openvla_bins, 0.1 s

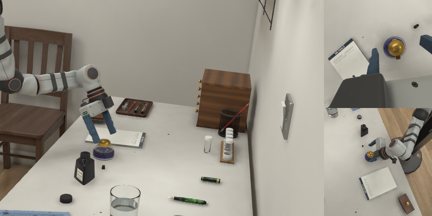R -176 79 1788, 38 92 8, -41 24 -88, 96. Camera 718, 9 -95 -30

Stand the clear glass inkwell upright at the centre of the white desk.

127 133 129 128 128 128 255
